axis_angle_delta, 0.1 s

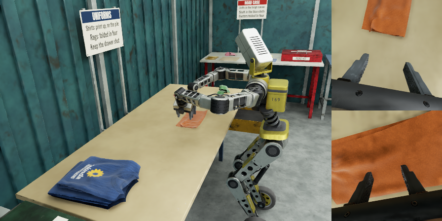R 484 1 858, 1 0 -100, 1 -100 0, 56. L 452 257 951, 8 -46 -88, -100 -1 -9, 70. Base. Camera -102 1711 1620, 40 -84 -37, -91 -41 -5

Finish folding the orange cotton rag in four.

right position: 0.1 0.1 -1.5; rotation: -0.23 0.97 -0.06 0.4
left position: 0.0 0.0 0.0
